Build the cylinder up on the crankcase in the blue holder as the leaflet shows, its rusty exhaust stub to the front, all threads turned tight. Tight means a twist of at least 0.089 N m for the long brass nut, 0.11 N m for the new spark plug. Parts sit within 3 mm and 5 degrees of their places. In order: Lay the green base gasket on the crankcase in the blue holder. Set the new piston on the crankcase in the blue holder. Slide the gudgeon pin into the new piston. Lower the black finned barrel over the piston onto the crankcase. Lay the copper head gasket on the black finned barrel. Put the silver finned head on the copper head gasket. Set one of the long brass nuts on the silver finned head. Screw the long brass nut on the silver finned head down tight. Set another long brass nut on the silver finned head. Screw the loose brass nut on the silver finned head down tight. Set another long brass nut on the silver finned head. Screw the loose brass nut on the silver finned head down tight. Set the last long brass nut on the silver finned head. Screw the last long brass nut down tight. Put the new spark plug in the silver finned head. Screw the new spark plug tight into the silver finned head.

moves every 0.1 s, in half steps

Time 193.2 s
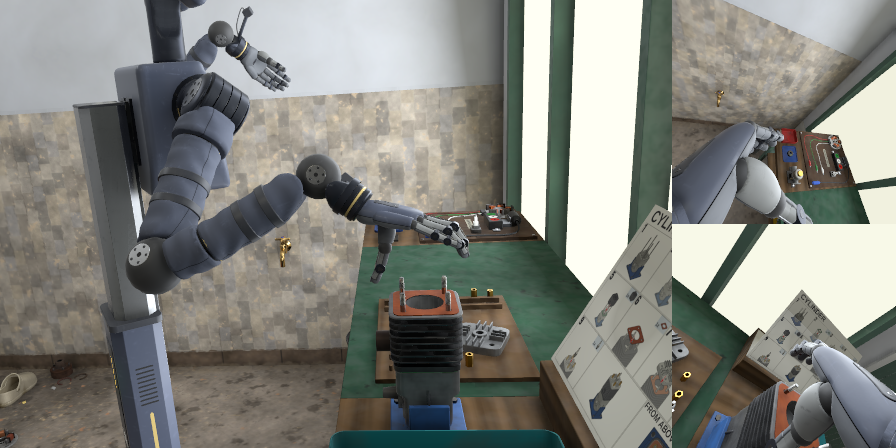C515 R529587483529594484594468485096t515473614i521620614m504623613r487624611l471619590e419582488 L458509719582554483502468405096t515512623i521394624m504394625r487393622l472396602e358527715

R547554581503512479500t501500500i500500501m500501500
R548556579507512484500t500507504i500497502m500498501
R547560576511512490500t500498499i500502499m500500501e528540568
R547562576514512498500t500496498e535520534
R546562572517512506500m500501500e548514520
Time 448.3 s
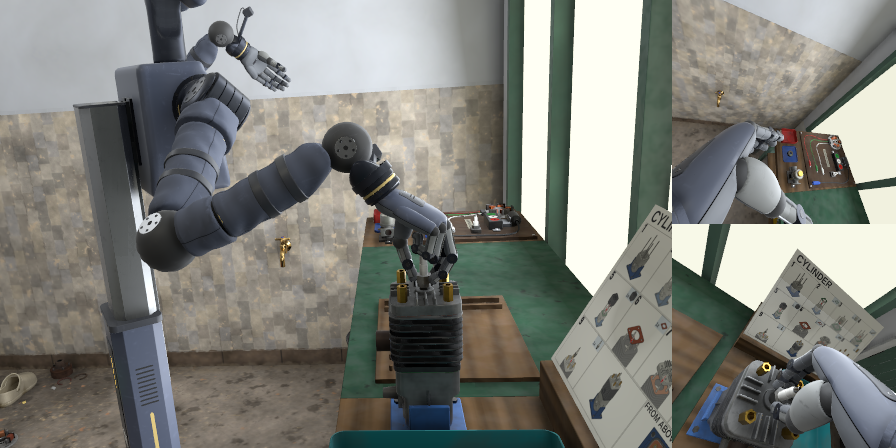C515 R527581464500600500595500469014t514531624i524559626m506561625r490543556l478541551e430565470 L458509719582555483502468405096t515512623i521394624m504394625r487393622l472396602e358527715

R499502497500606500500
R499502497499604502500e553496495
R499502497499602502500e564486490
R498502499500586500500
R498502499500566500500
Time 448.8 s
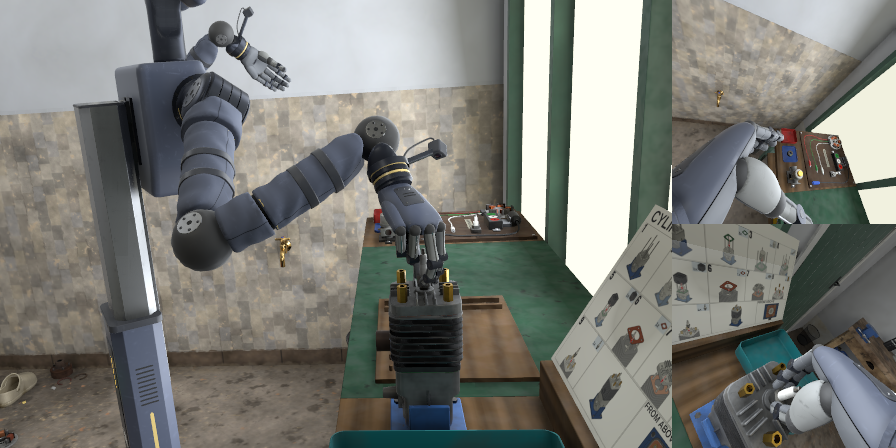C515 R527581464501600500536500407014t514531624i524559626m506560625r490543556l478541551e444565470 L458509719582554483502468405096t515512623i521394624m504394625r487393622l472396602e358527715

R498502499501556503500e545474488
R498502499501550503500e532424459
R498502499500530500500e516434465
R498502499500510500500
R498500499502502501500t503517495i498488495
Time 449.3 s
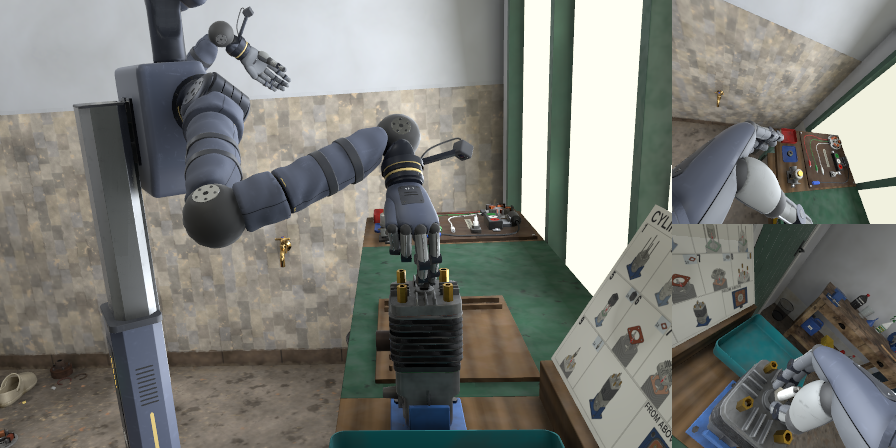C515 R527581464500600499507499400014t515530624i524559626m506560625r490543556l478541551e451555465 L458509719582554483502468405096t515512623i521394624m504394625r487393622l472396602e358527715

hold
hold
R500502500500498500500t501513496i498492497m500495498
R500502500500496500500t500504499i499498499m500499499
R500502500500496500500t500499500i500501500m500501500
R500502500500488500500t500498500i500502500m500502500
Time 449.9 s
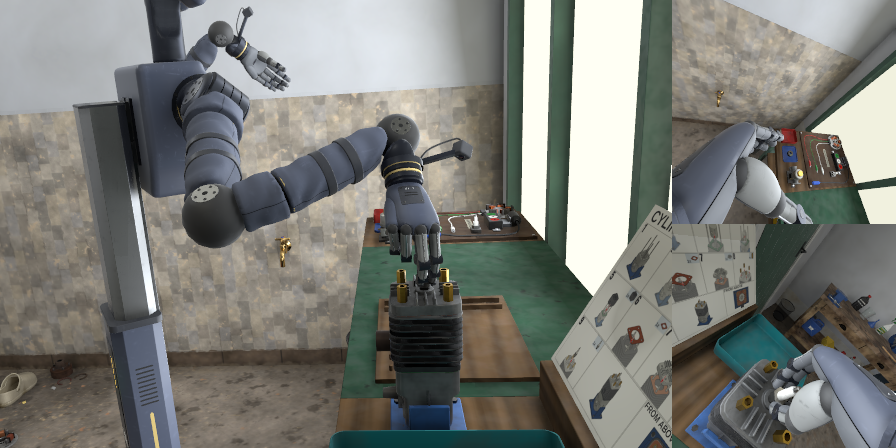C515 R527582464500600500509500400016t516529624i524560626m506561625r490543556l478541551e451555465 L458509719582554483502468405096t515512623i521394624m504394625r487393622l472396602e358527715

R500502500502454501500t500497500i500503500m500504500
R500502500502418501500t500496500i499505500m500505500r500500501e425504496
R498498499501400498500t500496500i499508500m500507500r500499502l500499504
R497496501501396498500t500498500m500505500r500498506l500499503e415500503
R500498500501396498500r500499504l501498506
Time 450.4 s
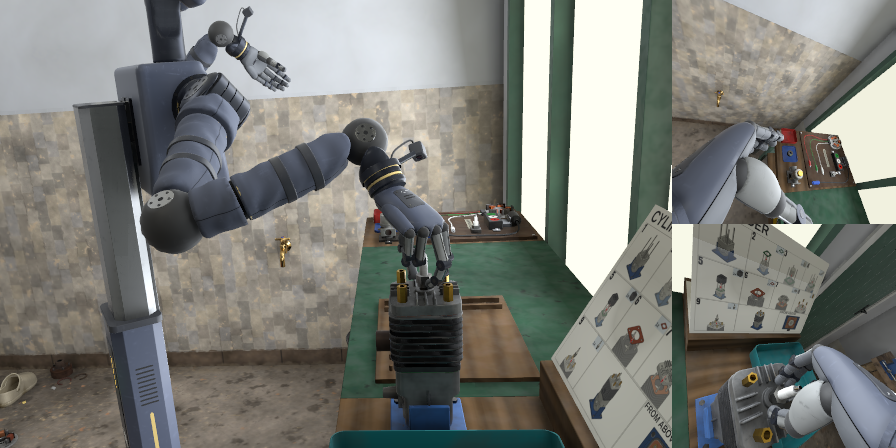C515 R527582464499600500572501430029t515525624i523568626m506569625r490542558l478540554e433556465 L457509719582554483502468405096t515512623i521394624m504394625r487393622l472396602e358527715

R502500501501396498500i500501500r500499507l501499504
R503500499501398498500r500499505l501499504
R503498499501400498500l500500502
R501498498501402498500e520506500
R500498500501402498500m501500500r500500501l500500501e550534510
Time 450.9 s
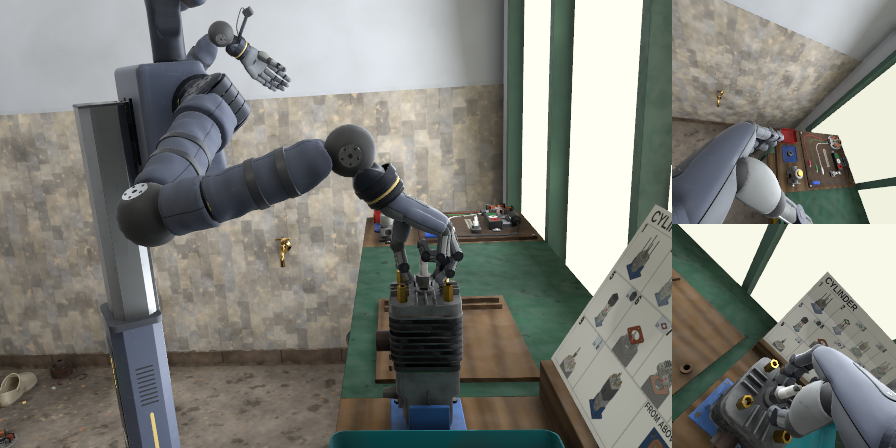C515 R527582464499600500598501518030t515524624i523569626m506569625r490540565l479539559e428554465 L458509719582554483502468405096t515512623i521394624m504394625r487393622l472396602e358527715

R502500501501398498500
R502500501501396498500
R502500501500396500500
R500500500500396500500
R500498500500396500500
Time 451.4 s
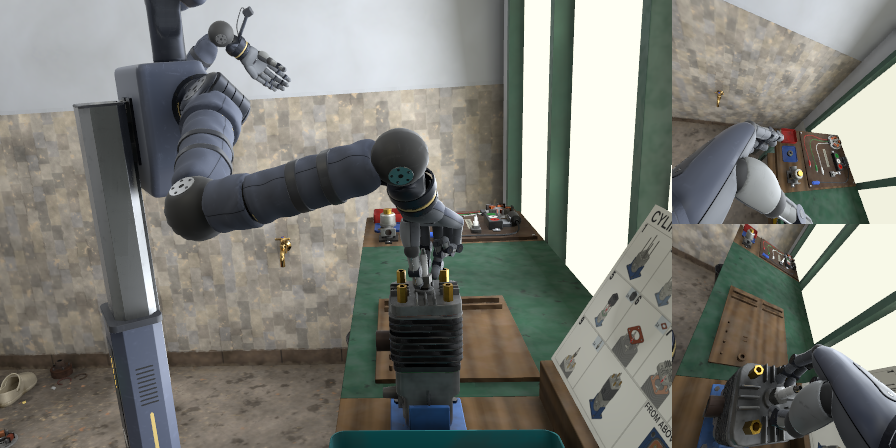C515 R527582464500600500541500591030t515524624i523569626m507569625r490540566l479539560e448550463 L458509719582554483502468405096t515512623i521394624m504394625r487393622l472396602e358527715

R500498500500400500500e578438492
R500498500500432500500
R499500502500472500500
hold
hold
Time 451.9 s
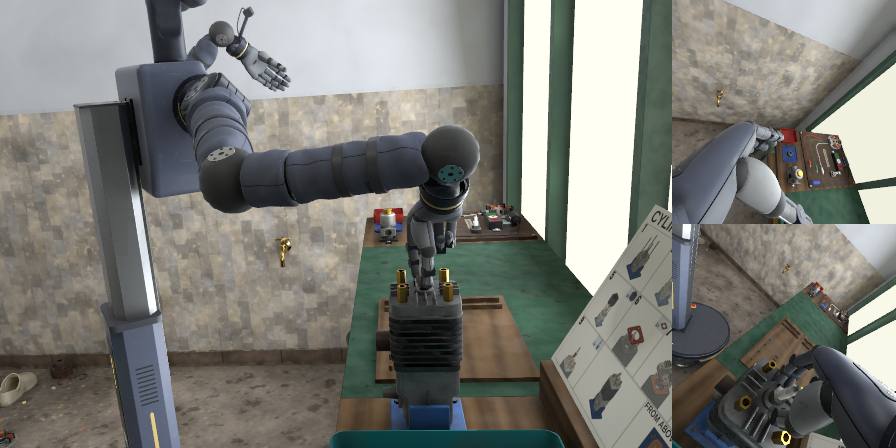C515 R527582464500600500492500600030t515524624i523569626m507569625r490540566l479539560e459541462 L458509719582554483502468405096t515512623i521394624m504394625r487393622l472396602e358527715

R499500497t500502500i500496500m500498500
Rt500505500i500494500m500495500
Ri500494500
Rt499505500i500494500m500495500
Rt499504500i500494500m500495500
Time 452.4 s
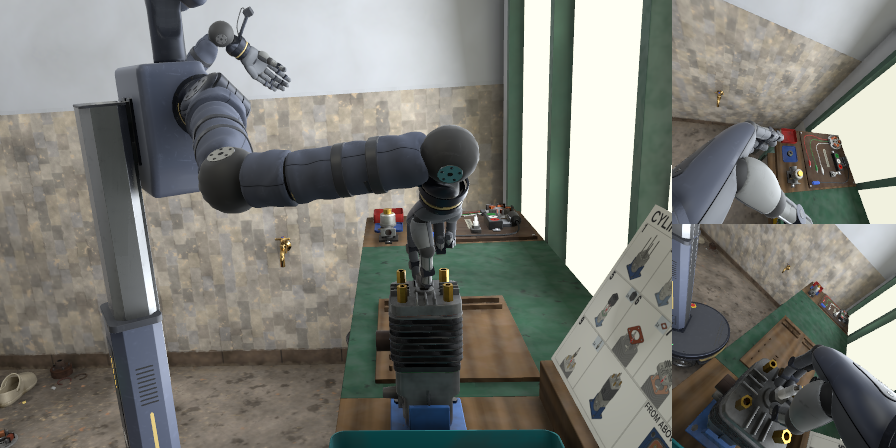C515 R527582464500600500492500600019t515529624i524563626m507564625r490540566l479539560e459541462 L458509719582554483502468405096t515512623i521394624m504394625r487393622l472396602e358527715

Rt500504500i500499499m500495500
Rt500502500i500496499m500499500
Rt501509497i499493498m499497498r500500498l500500499
Rt501513496i499491498m499495497r500500497l501500497
R500500500
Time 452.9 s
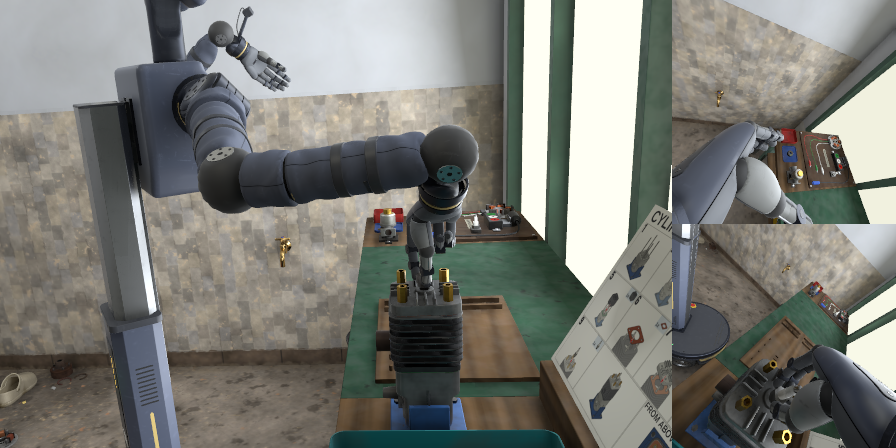C515 R527582464500600500492500600015t515531624i524561626m506562625r490540564l479539558e459541462 L458509719582554483502468405096t515512623i521394624m504394625r487393622l472396602e358527715

R500500500500504500500t501513496i498491497m500494498r500500497l501501497
R500500500500536500500r500500497
R500500500500576500500t502514496r500500497l500500498e438538500
R500500500500598500500m500494497r500500497l500500498
R501500498500604500500t502515495l500500498e422564517
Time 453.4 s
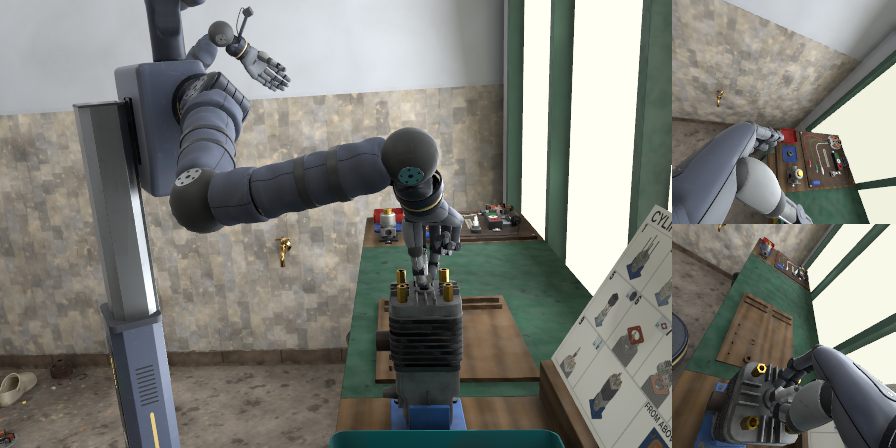C515 R527582464500600500548500588015t515531624i524561626m506562625r490540560l479540554e448548462 L458509719582554483502468405096t515512623i521394624m504394625r487393622l472396602e358527715

R501500498500604500500t502516495i499491497m500493497r500501497l500501498
R501500498500604500500t502517495i498490497m499492497l500501498
R500500500500604500500i498489496l500501498
R500500500500606500500r499501499
R501500498500606500500r499501499l500501499e470524517
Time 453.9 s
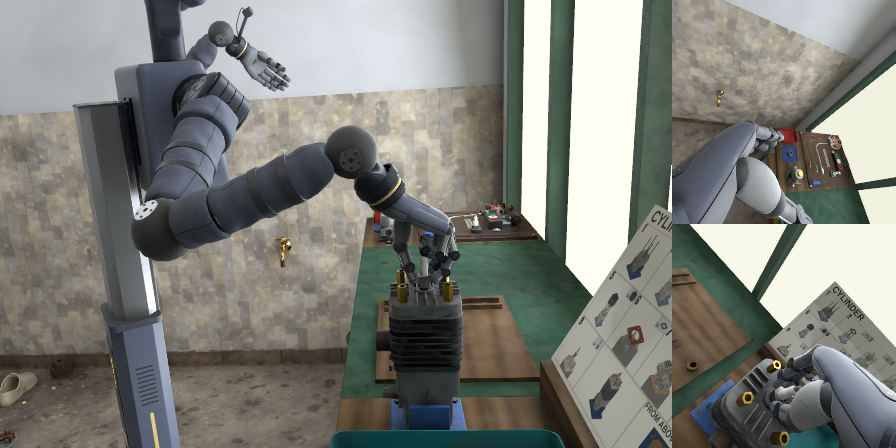C515 R527582464499600500600501509014t515532624i524560626m506562625r490542557l478541551e430559467 L458509719582554483502468405096t515512623i521394624m504394625r487393622l472396602e358527715

R501502498500604500500
R501502498500604500500
R501500498500606500500
R501500498500604500500
R501500498500600500500e564490490
